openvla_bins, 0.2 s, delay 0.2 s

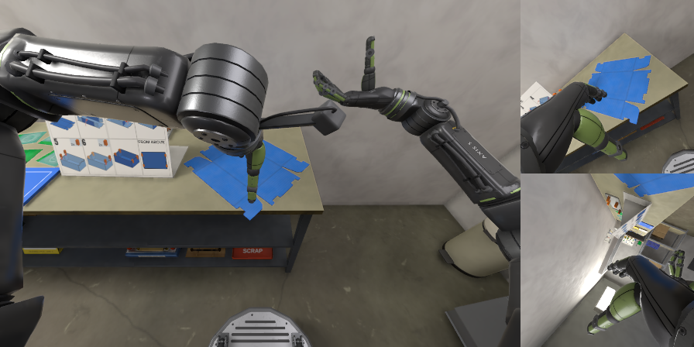R 189 -260 420, -50 -82 -27, -79 31 53, 96, tips 15 -12 123, 21 106 124, 4 106 125, -13 107 122, -28 104 102. L -15 -1 370, 0 70 72, 0 72 -70, 96, tips 15 12 123, 21 -106 124, 4 -106 125, -13 -107 122, -28 -104 102. Base. Head 0 46. Camera 520, 0 -70 -72

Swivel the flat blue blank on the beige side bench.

133 118 172 52 86 181 255 128 128 128 128 128 128 128 128 128 128 128 128 128 128 128 128 128 128 128 128 128 255 128 128 128 128 128 128 128 128 128 128 128 128 128 128 128 128 128 128 128 128
